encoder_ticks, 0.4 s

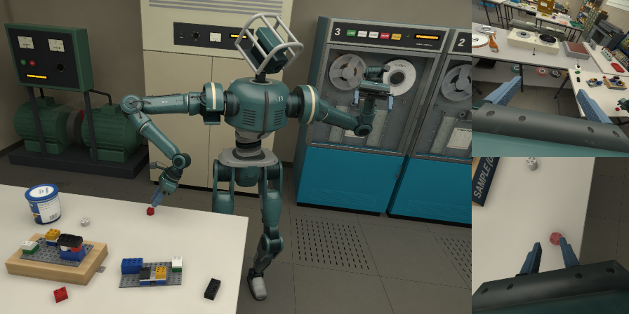R joints 57 90 -102 133 -146 84 145, 238 -459 70, 5 -53 -85, -100 -9 0, 36. L joints 3 69 63 129 -74 90 10, 330 356 513, 80 -42 -43, -45 -89 3, 110. Torso joints 452. Base. Camera 1333 -388 818, -87 20 -44, 19 98 7
2691,3069,886,3559,388,3003,3698,36,2080,2827,2760,3513,1207,3067,2163,110,452,0,0,2048

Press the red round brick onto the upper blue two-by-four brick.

2676,3067,876,3557,378,2999,3731,36,2080,2828,2759,3513,1207,3067,2164,110,452,0,0,2048
